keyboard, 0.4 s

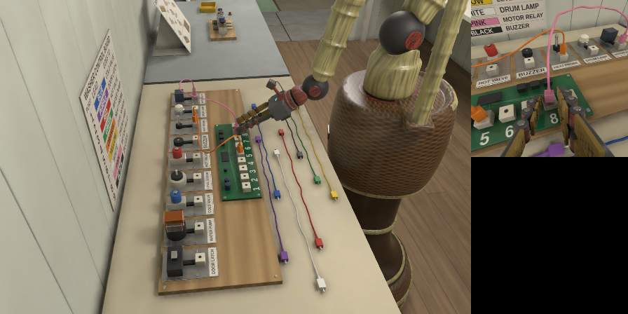R 15 741 1119, -81 57 12, 15 0 99, 27. Base. Camera 807, -1 62 79, 100 1 0

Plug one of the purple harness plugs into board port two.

> d38 r33 s5 k6 e7 j2
